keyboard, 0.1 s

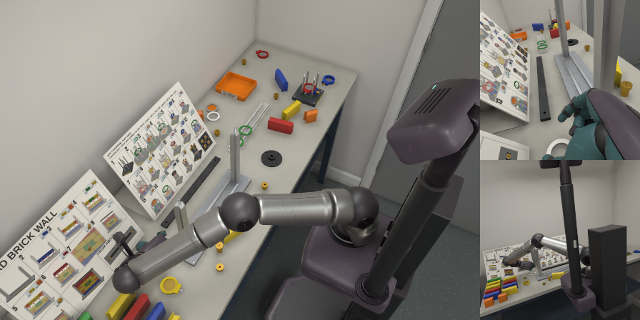R -278 1175 675, -38 70 60, 84 -1 54, 32, tips 15 14 124, 15 79 126, 6 43 75, -10 40 66, -21 39 60. Base. Camera 1258, 0 76 65, 100 0 0

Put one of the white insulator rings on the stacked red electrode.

> f1 x1
